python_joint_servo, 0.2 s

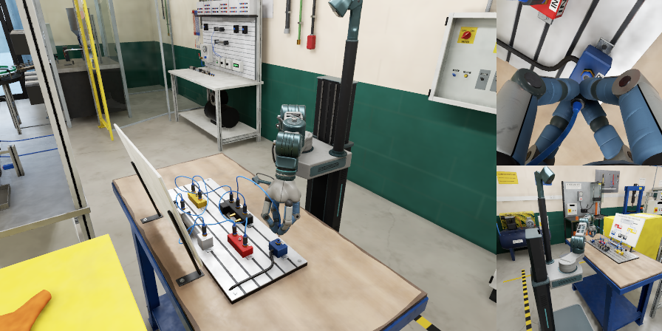R joints -37 -16 56 40 10 69 -123, 572 555 107, 20 16 -97, -95 26 -16, 7, tips 0 -12 155, 13 0 157, 0 14 156, -13 0 156. Torso joints 574. Base. Camera 1053 1200 706, -45 -78 -43, -87 50 -1
arm.servo_j([-0.644, -0.283, 0.978, 0.695, 0.180, 1.206, -2.141])
arm.gripper.move(0.007)
arm.move_thumb(0.000, -0.012, 0.155)
arm.move_index(0.013, 0.000, 0.157)
arm.move_middle(0.000, 0.014, 0.156)
arm.move_ring(-0.013, 0.000, 0.156)
torso.move(0.574)
base.move(0.000, 0.000, 0.000)

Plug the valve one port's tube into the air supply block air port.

arm.servo_j([-0.681, -0.208, 1.065, 0.563, 0.101, 1.295, -2.104])
arm.gripper.move(0.000)
arm.move_thumb(0.000, 0.020, 0.130)
arm.move_index(-0.034, 0.000, 0.110)
arm.move_middle(0.000, -0.034, 0.111)
arm.move_ring(0.034, 0.000, 0.111)
